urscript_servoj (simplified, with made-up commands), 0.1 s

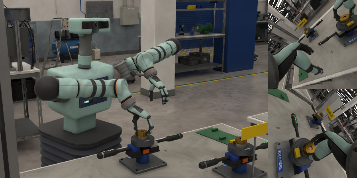R joints 98 63 -81 121 87 -75 89, 482 -95 140, 0 0 -100, 94 34 0, 33, tips 9 16 104, 20 61 105, 3 61 105. L joints 114 73 -81 140 107 -95 121, 389 129 207, 0 0 -100, -100 4 0, 61, tips 12 -2 105, 18 -76 105, 3 -76 105. Torso joints 253. Base. Camera 1329 -1125 638, -64 74 -23, 76 65 -1
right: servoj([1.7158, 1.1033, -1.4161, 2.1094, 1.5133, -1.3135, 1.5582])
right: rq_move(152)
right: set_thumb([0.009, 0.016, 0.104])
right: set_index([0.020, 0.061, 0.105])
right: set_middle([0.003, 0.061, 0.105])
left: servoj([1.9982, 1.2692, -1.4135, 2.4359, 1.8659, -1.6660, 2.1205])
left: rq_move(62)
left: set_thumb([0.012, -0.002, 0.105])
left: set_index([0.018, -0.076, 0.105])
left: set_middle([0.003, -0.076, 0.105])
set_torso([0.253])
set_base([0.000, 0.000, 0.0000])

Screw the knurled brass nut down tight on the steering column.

right: servoj([1.7342, 1.0910, -1.4310, 2.1116, 1.5173, -1.3580, 1.6466])
right: rq_move(200)
right: set_thumb([0.021, 0.055, 0.087])
right: set_index([0.017, 0.034, 0.095])
right: set_middle([0.004, 0.046, 0.099])
left: servoj([1.9984, 1.2676, -1.4138, 2.4351, 1.8658, -1.6663, 2.1212])
left: rq_move(61)
left: set_middle([0.004, -0.076, 0.105])
set_base([0.000, 0.000, -0.0004])
